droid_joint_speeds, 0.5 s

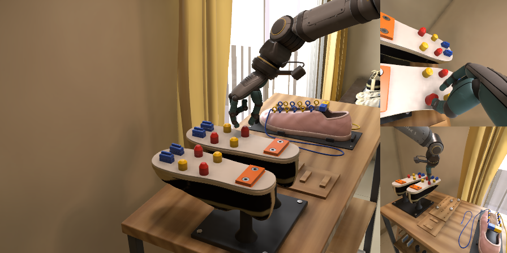R joints -8 22 -20 94 49 52 -82, 543 23 193, 0 0 -100, 70 71 0, 10, tips 13 25 102, 13 58 105, 6 38 52. Torso joints 582. Base. Camera 142 851 612, 50 -76 -42, -85 -53 -6

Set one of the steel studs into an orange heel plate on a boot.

[0.00, 0.00, 0.00, -0.02, -0.01, 0.02, 0.02, 0.83, 0.000, -0.006, 0.004, 0.000, 0.000, 0.000, -0.002, -0.002, 0.019, 0.000, 0.000, 0.000, 0.000]
